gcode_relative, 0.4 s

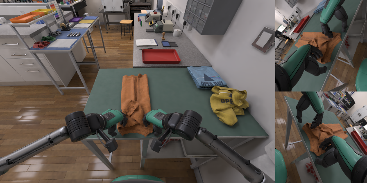R 322 -61 920, 2 2 -100, 79 61 3, 40, tips 15 20 124, 21 74 125, 4 75 125, -13 74 122, -28 77 109. L 322 83 923, 3 -3 -100, -82 57 -4, 40, tips 15 -19 124, 21 -74 125, 4 -74 125, -12 -75 122, -28 -77 109. Base. Head 0 44. Camera 100 0 1395, 69 0 -72, 0 -100 0

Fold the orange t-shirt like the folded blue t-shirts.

T1 G91 G1 X0.3 Y-0.1 Z-5.1 A-0.4 B-0.2 C0.0 S40.0
T2 G91 G1 X-0.5 Y0.1 Z-5.7 A0.0 B0.0 C0.0 S40.6
